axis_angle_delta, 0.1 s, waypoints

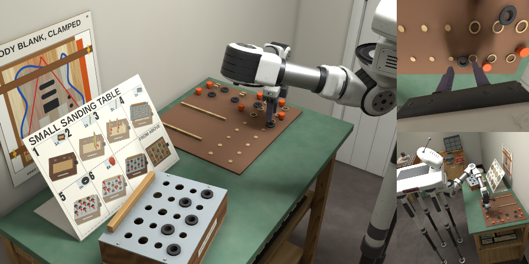R 576 -122 915, 1 1 -100, 20 -98 -1, 43. Base. Camera 19 1117 1758, 47 -68 -57, -82 -57 0

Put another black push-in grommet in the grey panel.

position: 0.0 0.0 -0.4; rotation: -0.65 -0.76 -0.03 0.3
base: -0.1 0.0 0.0
